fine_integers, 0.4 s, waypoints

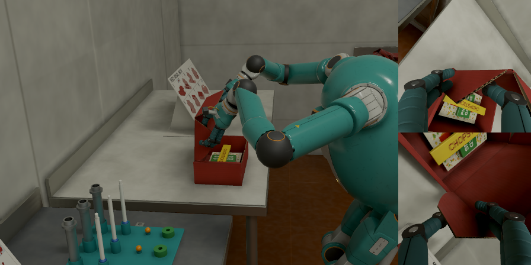R 536 -139 981, 62 32 -72, 29 76 58, 38, tips 0 -29 146, 12 25 147, -12 26 147. L 539 135 987, 62 -25 -74, 33 -77 54, 37, tips 0 27 146, 12 -25 146, -12 -28 147. Base. Camera 261 1567 1548, 19 -92 -35, -98 -18 -5
53583,-13873,98147,6449,24025,6740,3787,0,-2932,14641,1152,2503,14663,-1151,2627,14718,53901,13516,98728,24786,7080,7794,3669,0,2739,14569,1151,-2468,14631,-1152,-2811,14685,0,0,0

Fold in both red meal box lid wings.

53583,-13873,98147,6504,24031,6739,2225,0,-2507,14526,1151,2597,14636,-1151,2432,14670,53901,13516,98728,24796,7094,7751,1903,0,1940,14357,1152,-1967,14530,-1152,-2147,14501,-48,-20,-6
